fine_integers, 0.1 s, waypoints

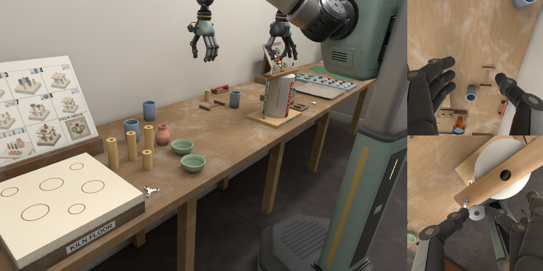R 383 76 311, 0 0 -100, -28 -96 0, 22, tips 0 -18 144, 23 82 143, 0 21 146, -23 82 143. L 543 361 302, -1 1 -100, 97 24 -1, 64, tips 0 42 146, 23 -39 147, 0 -40 147, -23 -39 147. Base. Camera -524 1062 536, 74 -51 -44, -54 -84 5
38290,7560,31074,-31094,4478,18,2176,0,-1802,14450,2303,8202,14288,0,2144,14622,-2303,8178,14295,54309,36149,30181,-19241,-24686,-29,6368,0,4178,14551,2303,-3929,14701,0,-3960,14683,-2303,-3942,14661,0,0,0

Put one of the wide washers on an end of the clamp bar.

37752,10054,31098,-31068,4656,49,674,0,-1280,14275,2303,8212,14280,0,1509,14444,-2303,8174,14294,54307,36058,30255,-19238,-24680,-39,6385,0,4197,14535,2303,-4015,14701,0,-3996,14686,-2303,-3977,14664,34,45,-6
